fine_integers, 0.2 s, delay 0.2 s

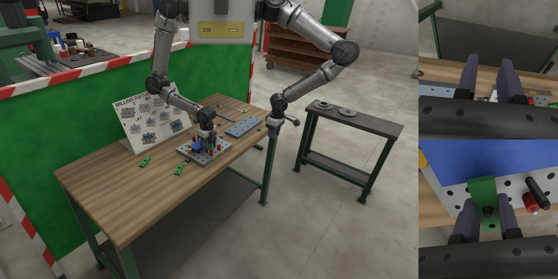R 254 -57 964, -1 0 -100, -79 62 1, 27. L 249 279 1040, 0 0 -100, 79 -62 0, 28. Base. Camera 1331 36 1739, -82 -6 -57, -7 100 -1
25365,-5707,96391,13759,-28184,-85,2747,24933,27941,103974,-28208,-13767,35,2796,0,0,0

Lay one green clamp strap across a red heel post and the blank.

25403,-5713,95385,13757,-28190,-86,3747,24948,27946,103979,-28209,-13767,33,2796,-8,4,0
